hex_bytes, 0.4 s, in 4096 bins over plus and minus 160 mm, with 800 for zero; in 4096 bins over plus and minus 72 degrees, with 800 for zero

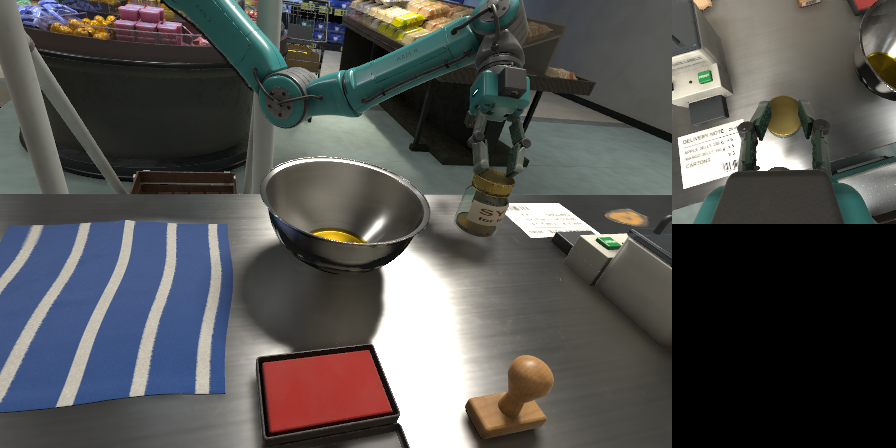R 262 194 502, 0 70 -72, -100 0 0, 41. Camera 1213, 8 54 83, 99 -14 0

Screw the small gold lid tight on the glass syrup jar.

8C27EE71787A81577D6B3
